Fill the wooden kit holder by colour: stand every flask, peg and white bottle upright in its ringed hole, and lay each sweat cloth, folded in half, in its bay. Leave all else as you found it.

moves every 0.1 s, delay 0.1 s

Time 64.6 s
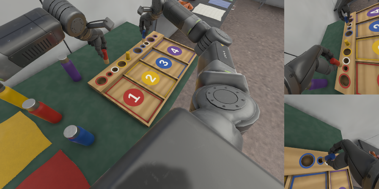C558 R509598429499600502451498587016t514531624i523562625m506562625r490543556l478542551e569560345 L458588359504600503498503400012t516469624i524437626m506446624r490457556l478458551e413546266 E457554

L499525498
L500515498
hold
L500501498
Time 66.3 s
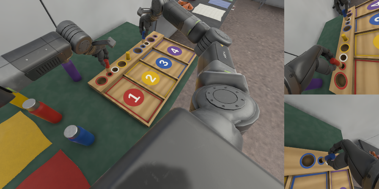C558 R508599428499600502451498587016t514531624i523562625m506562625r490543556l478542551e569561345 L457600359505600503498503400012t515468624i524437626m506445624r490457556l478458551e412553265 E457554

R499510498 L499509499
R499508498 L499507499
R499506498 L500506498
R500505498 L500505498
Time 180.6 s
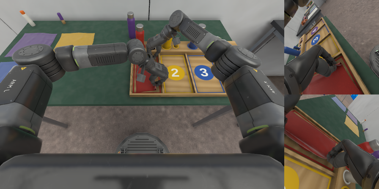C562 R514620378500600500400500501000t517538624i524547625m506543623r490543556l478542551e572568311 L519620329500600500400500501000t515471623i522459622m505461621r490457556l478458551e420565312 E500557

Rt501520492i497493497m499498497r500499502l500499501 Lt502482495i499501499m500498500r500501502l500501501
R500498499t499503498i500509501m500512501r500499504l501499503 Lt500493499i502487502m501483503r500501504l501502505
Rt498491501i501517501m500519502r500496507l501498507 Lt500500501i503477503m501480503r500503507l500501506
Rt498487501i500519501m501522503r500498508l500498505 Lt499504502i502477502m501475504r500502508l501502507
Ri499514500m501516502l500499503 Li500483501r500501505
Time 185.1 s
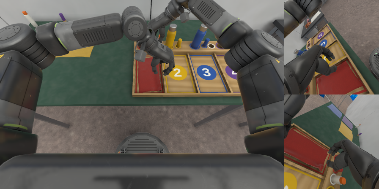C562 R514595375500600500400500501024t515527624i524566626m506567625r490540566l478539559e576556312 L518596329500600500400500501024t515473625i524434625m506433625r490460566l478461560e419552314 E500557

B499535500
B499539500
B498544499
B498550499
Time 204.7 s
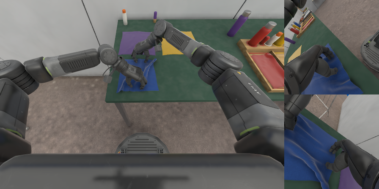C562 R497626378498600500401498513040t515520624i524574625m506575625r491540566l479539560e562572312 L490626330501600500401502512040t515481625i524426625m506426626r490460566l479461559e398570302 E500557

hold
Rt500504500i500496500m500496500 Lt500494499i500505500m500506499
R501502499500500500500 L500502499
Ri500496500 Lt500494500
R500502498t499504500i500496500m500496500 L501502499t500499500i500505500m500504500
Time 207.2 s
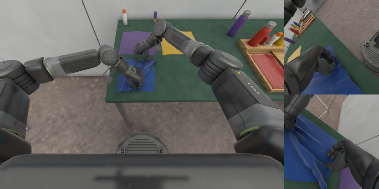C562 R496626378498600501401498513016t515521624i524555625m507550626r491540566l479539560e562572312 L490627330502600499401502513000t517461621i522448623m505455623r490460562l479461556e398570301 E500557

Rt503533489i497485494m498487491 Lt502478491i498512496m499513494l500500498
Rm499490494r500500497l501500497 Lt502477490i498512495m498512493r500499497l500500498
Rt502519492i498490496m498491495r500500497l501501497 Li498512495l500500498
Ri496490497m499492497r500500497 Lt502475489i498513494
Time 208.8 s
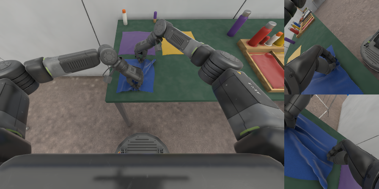C562 R497626377498600500401498513000t517541626i525550626m506546625r490540566l478539560e563572312 L490627330501600499401502513000t516462623i522450625m506456624r490457556l478458551e397570301 E500557

Rt502534483i494482492m498486491l501501497
R500498499m499488492r500500497 L501500499
R501496500t503530485r500500497l500500498
R501494500l500500498
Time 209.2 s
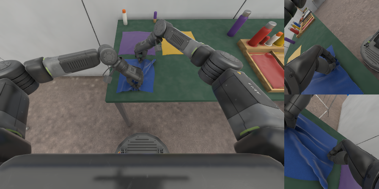C562 R497626377498600500401498513000t516547624i524551626m506543623r491540563l479540557e563572312 L490627330502600499401502513000t516462623i522450625m506457624r490457556l478458551e397570301 E500557

R501494499r499500497l500500498
R500495499r499500497l500501498
R501497499l500501498
Rr500501497l500501498
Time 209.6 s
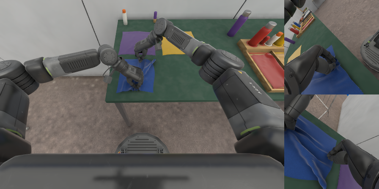C562 R497624377498600500401498513000t516547624i524551626m506543623r490540560l479540554e563571312 L490627330502600499401502513000t516462623i522450625m506457624r490457556l478458551e398570301 E500557

Rl500501498
Rt499497500i500499499m501508502r500501499
Rt498496500i501500500m500508502r500501503l501499502
Rt498496500i501500500r500500505l501498505
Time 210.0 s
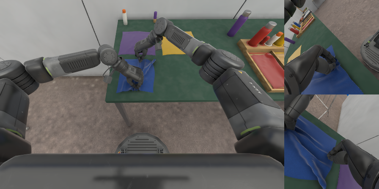C562 R497624377498600500401498513000t516546624i524552626m506543623r490541557l478541552e563571312 L490627330502600499401502513000t516462623i522450625m506457624r490457556l478458551e398570301 E500557

Rt498499499i500498499r500499506l501498505
Rt499511496i497489496m499495499
Rt499508498i498492498m500497500l500500501
Rt499493501i500505500m501510502r500500501l500500501
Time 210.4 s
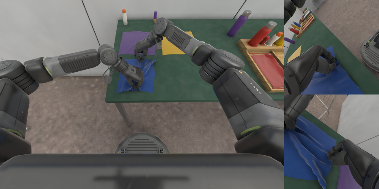C562 R497624377498600500401498513000t516546623i525552626m505546623r490540563l479539557e563571312 L490627330502600499401502513000t516462623i522450625m506457624r490457556l478458551e398570301 E500557

Rt498476501i500519501m500522503r500500502l500500502
Rt499475500i499525500m500527502
Rt499477500i499519499m500521501r500500502
Ri499511498m501513499
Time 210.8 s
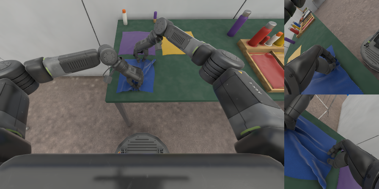C562 R497624377498600500401498513020t515529625i525565627m505563626r490540565l479539559e563571312 L490627330502600499401502513000t516462623i522450625m506457624r490457556l478458551e398570301 E500557

hold
Ri499501499
hold
hold
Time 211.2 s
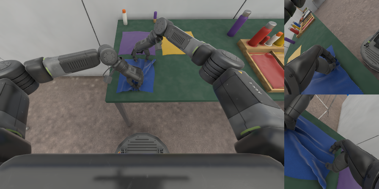C562 R497624377498600500401498513044t515517624i524576625m506576625r490540566l479539559e563571312 L490627330502600499401502513000t516462623i522450625m506457624r490457556l478458551e398570301 E500557

R501499499t500501500
R502500499
R503500498
hold
R502499499
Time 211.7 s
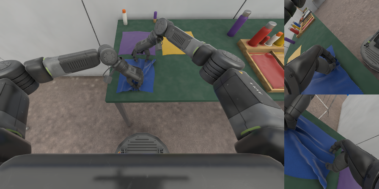C562 R498625377498600500401498513043t515518624i524575625m506576625r490540566l479539559e564572312 L490627330502600499401502513000t516462623i522450625m506457624r490457556l478458551e398570301 E500557

hold
hold
R501499498
hold
hold
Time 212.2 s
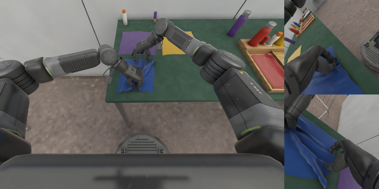C562 R498625377498600500401498513043t515518624i524575625m506576625r490540566l479539559e564572312 L490627330502600499401502513000t516462623i522450625m506457624r490457556l478458551e398570301 E500557

hold
hold
R500500499
R500501499
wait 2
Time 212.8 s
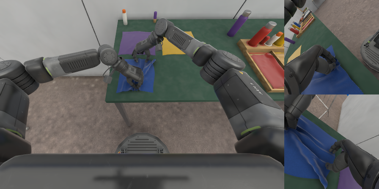C562 R498625377498600500401498513043t515518624i524575625m506576625r490540566l479539559e564572312 L490627330502600499401502513000t516462623i522450625m506457624r490457556l478458551e397570301 E500557

hold
R501501499
R501502499
R501503499
R500502499
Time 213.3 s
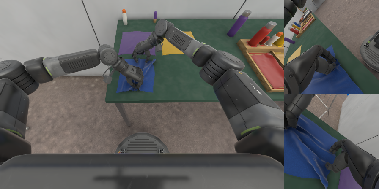C562 R498626377498600500401498513043t515518624i524575625m506576625r490540566l479539559e564572312 L490627330502600499401502513000t516462623i522450625m506457624r490457556l478458551e398570301 E500557

R500502499
hold
hold
Rt500505500i500496500m500495500
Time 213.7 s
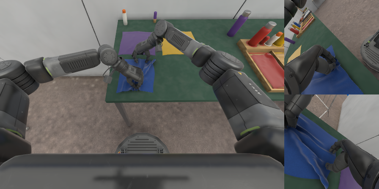C562 R498626377499600500401498513044t515517624i524575625m506576625r490540566l479539559e563572312 L490627330502600500401502513000t516462623i522450625m506457624r490457556l478458551e398570302 E500557

hold
Ri500496500
Ri500496500m500495500
Rt500505500i500496500
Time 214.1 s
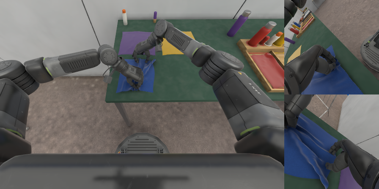C562 R498626377499600500401499513038t515518624i524571625m506572625r490540566l479539559e563572312 L490627330501600499401502513000t516462623i522450625m506457624r490457556l478458551e397570302 E500557

Ri500496500m500495500
Ri500496500m500495500
Rt500501500i500496500m500495500
Ri500496500m500495500
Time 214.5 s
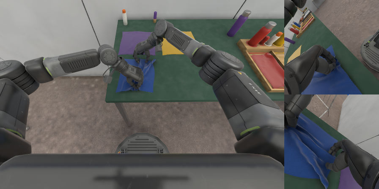C562 R498626377499600500401499513032t515518625i524566625m506565625r490540566l479539559e563572312 L490627330501600499401502513000t516462623i522450625m506457624r490457556l478458551e397570302 E500557

Ri500496500m500495500
Ri500496500m500495500
Ri500496500m500495500
Ri500496500m500495500
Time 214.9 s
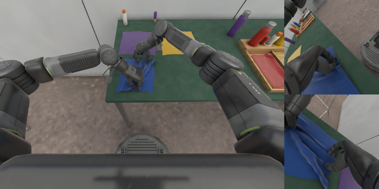C562 R498626377499600500401499513027t515518625i524561625m506559625r490540566l479539559e563572312 L490627330502600499401502513000t516462623i522450625m506457624r490457556l478458551e398570302 E500557

Ri500496500m500495500
Ri500495500m500495500
Ri500495500m500495500
Ri500495500m500495500
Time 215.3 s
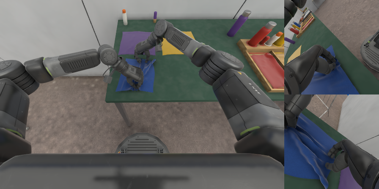C562 R498626377499600500401499513023t515518625i524556625m506555626r490540566l479539559e563572312 L490627330502600499401502513000t516462623i522450625m506457624r490457556l478458551e398570302 E500557

Ri500495500m500494500
Ri500495500m500499500
Ri500495499m500500499
Rt500510499i499497499m500495498
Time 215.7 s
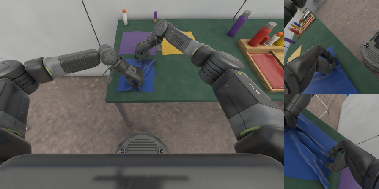C562 R497626377498600501401498513018t515519625i524551626m506552626r490540566l479539559e563572312 L490627330502600499401502513000t516462623i522450625m506457624r490457556l478458551e398570302 E500557

Rt501522496i498493497m499489496r500500498l500500498
Rt502532491i496489495m498485492r500500497
Rt503534489i496487494m498485492l501500497
Ri496488494r500500497
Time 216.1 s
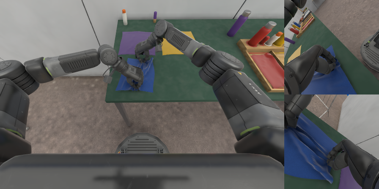C562 R497626377498600500401498513000t516531623i521545624m506544623r490540564l478539558e563573312 L490627330502600499401502513000t516462623i522450625m506457624r490457556l478458551e398570302 E500557

Rt503526490i497488494r500500497l501501498
Rt502527489l501501498
Rt502528489m499490494r500500497l500500498
Rl500500498
Rr500501497l500500498
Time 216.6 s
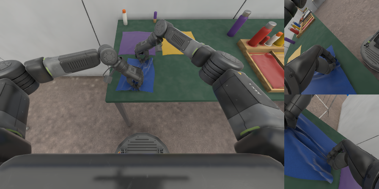C562 R497626377498600500401498513000t517533623i524545624m505543623r490540560l479540554e563572312 L490627330502600499401502513000t516462623i522450625m506457624r490457556l478458551e398570302 E500557

Rt502528488l500501498
Rr500501498l500501498
hold
Rr499501499l500501499
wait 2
Rr500502499
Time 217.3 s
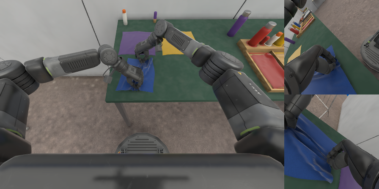C562 R497626377498600500401498513000t517533623i524545624m505543623r490543556l478542551e563572312 L490627330502600499401502513000t516462623i522450625m506457624r490457556l478458551e398570302 E500557

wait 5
R503501499 L500499500
R503500499 L500497500
R502496500 L501493499
R501492499 L501490499
R499488499 L501488498
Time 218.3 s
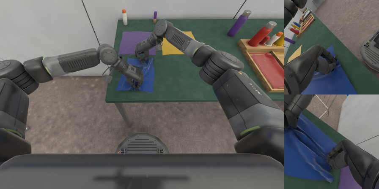C562 R498626377498600500401498513000t517534623i524546624m505542623r490543556l478542551e564572312 L490626330502600499401502513000t516462623i522450625m506457624r490457556l478458551e397570301 E500557

R498486499 L500487498
R496485499500499500500 L500486499
R496486499 L500486499500499501500
R495486500500499499500 L501486498500498501500
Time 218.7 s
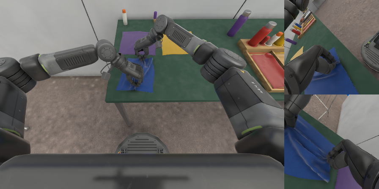C562 R497621377498600500401498512000t517534623i524546624m505541622r490543556l478542551e564570312 L490621330501600500401502513000t516462623i522450625m506457624r490457556l478458551e397567302 E500557

R496486500500498499500 L501487498
R496487499 L501488499500499501500
R496490499500499500500 L501489499500499501500
R497493499 L501492499
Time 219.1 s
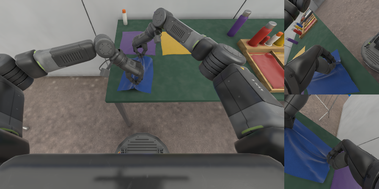C562 R495615377499600500401499510000t517534623i524546624m505541622r490543556l478542551e561567313 L490615330500600500401500511000t516462623i522450625m506457624r490457556l478458551e397565302 E500557

R499494499 L501495499
L500497499
hold
hold
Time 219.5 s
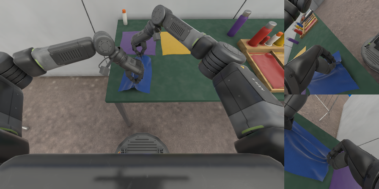C562 R494613377500600500400500510000t517534623i524546624m505541622r490543556l478542551e561566314 L490613329500600500400500510000t516462623i522450625m506457624r490457556l478458551e397564302 E500557

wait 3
R501499499
L501500499
hold
hold
R501499499
hold
R500497499 L500497498500499500500
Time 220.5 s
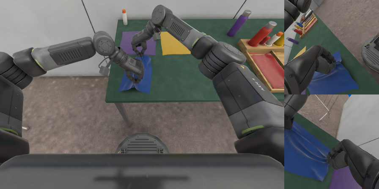C562 R494614377499600500400500510000t517534623i524546624m505541622r490543556l478542551e561566314 L490614329500600500400500510000t516462623i522450625m506457624r490457556l478458551e397564302 E500557

R498495499500499500500 L499495498
R496490499 L498490499
R494487499500499500500 L497487499500499500500
R492483499500498500500 L496484499500498500500e496489499
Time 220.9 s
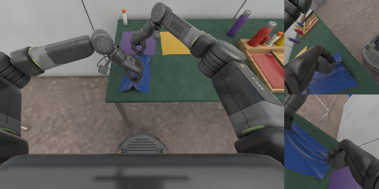C562 R493611378499600500400500509000t517534623i524546624m505541622r490543556l478542551e560565314 L490611329500600500400500509000t516462623i522450625m506457624r490457556l478458551e396563302 E500557

R491482498 L496482499
R492480499501498500500 L496480499500498500500
R492481498 L496481498
R491481499500498500500 L496481499500498500500
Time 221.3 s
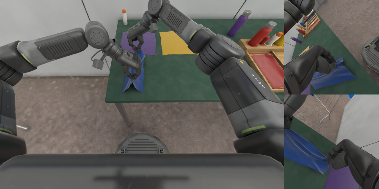C562 R489604378500600500400500506000t517534623i524546624m505541622r490543556l478542551e556561315 L488604329500600500400500506000t516462623i522450625m506457624r490457556l478458551e394559301 E500557

R491481499e487485502 L496482499
R491481498500498500500 L496481499500498500500
R492480499 L496480499
R492480498500498500500 L496481498500498501500
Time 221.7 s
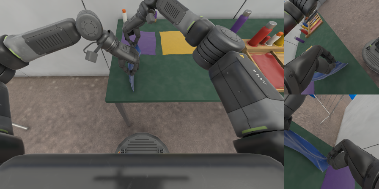C562 R485596377500600500400500504000t517534623i524546624m505541622r490543556l478542551e552555315 L486596329501600500400501504000t516462623i522450625m506457624r490457556l478458551e392555300 E500557

R492481498 L497481498
R493483499500498500500e485484498 L497483498500499500500
R494485499e487483498 L497485499500499500500
R496488499e491487498 L498489499
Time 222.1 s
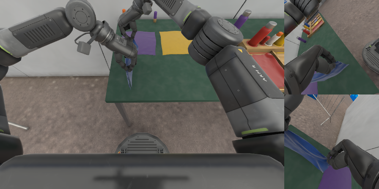C562 R481588378500600500400500501000t517534623i524546624m505541622r490543556l478542551e545548315 L484588329500600500400500502000t516462623i522450625m506457624r490457556l478458551e391551299 E500557

R498493499e494493498 L500493499500499500500
R500497499
L501498499
hold
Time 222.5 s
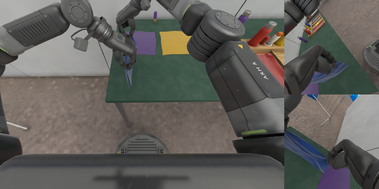C562 R480587378500600500400500501000t517534623i524546624m505541622r490543556l478542551e544546315 L483587329500600500400500501000t516462623i522450625m506457624r490457556l478458551e391551299 E500557

hold
hold
hold
hold
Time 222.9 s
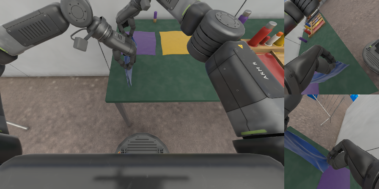C562 R480587378500600500400500501000t517534623i524546624m505541622r490543556l478542551e544546315 L483587329500600500400500501000t516462623i522450625m506457624r490457556l478458551e391551299 E500557

hold
hold
hold
hold
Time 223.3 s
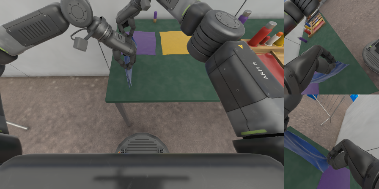C562 R480587378500600500400500501000t517534623i524546624m505541622r490543556l478542551e544546315 L483587329500600500400500501000t516462623i522450625m506457624r490457556l478458551e391551299 E500557

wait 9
B500498500
B500494500
B500489500
B501484500
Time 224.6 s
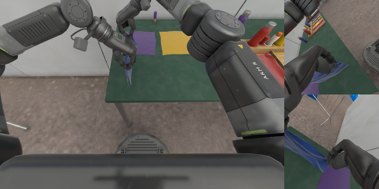C562 R480587378500600500400500501000t517534623i524546624m505541622r490543556l478542551e544546315 L483587329500600500400500501000t516462623i522450625m506457624r490457556l478458551e391551299 E500557

B501479500
B501474501
B501470501
B501467500
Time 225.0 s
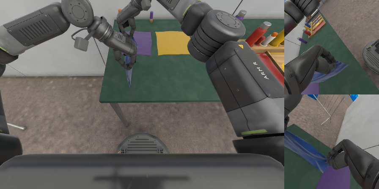C562 R481587378500600500400500501000t517534623i524546624m505541622r490543556l478542551e545546315 L484587329500600500400500501000t516462623i522450625m506457624r490457556l478458551e391551299 E500557

R501498498 B501462500
L501499499 B501459501
B501454501
B501450500
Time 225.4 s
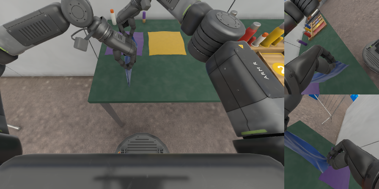C562 R480587378500600500400500501000t517534623i524546624m505541622r490543556l478542551e547546315 L484587329500600500400500501000t516462623i522450625m506457624r490457556l478458551e394551299 E500557

B502446500
B502444501
B502442501
B502439501
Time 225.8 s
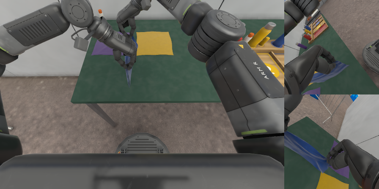C562 R481587378500600500400500501000t517534623i524546624m505541622r490543556l478542551e544546315 L483587329500600500400500501000t516462623i522450625m506457624r490457556l478458551e391551299 E500557

B502436501
B502433501
B502430501
B502429500
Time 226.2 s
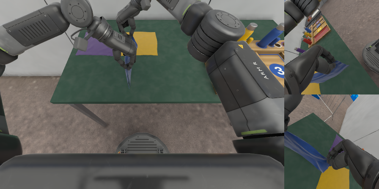C562 R480587378500600500400500501000t517534623i524546624m505541622r490543556l478542551e545546315 L483587329500600500400500501000t516462623i522450625m506457624r490457556l478458551e391551299 E500557

B502429500
B502427501
B502425502
B502425501
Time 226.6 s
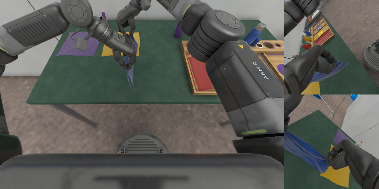C562 R480587378500600500400500501000t517534623i524546624m505541622r490543556l478542551e544546315 L483587329500600500400500501000t516462623i522450625m506457624r490457556l478458551e391551299 E500557

B502424501
B502425501
B502425501
B503425501
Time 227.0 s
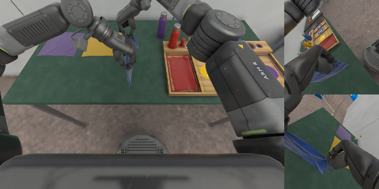C562 R480587378500600500400500501000t517534623i524546624m505541622r490543556l478542551e544546315 L483587329500600500400500501000t516462623i522450625m506457624r490457556l478458551e390551299 E500557

B503425501
B502427501
B502427500
B502430501
